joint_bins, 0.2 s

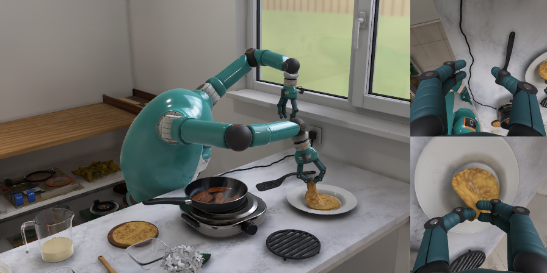R joints 111 60 -81 95 -103 75 -115, 620 -155 872, 34 -1 -94, 94 -3 34, 0, tips 0 -10 130, 12 4 131, -12 4 131. L joints 147 79 -104 104 -58 88 1, 470 225 1019, -5 -5 -100, 66 -75 0, 45, tips 0 32 145, 12 -30 146, -12 -30 146. Torso joints 388. Base. Camera 677 -1926 1662, -26 91 -32, 97 26 -3

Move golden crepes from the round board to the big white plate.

120 130 124 140 118 122 140 0 128 128 128 128 128 128 128 128 128 128 128 128 128 128 128 128 91 128 128 128 128 128 128 128 128 128 128 128 128 128
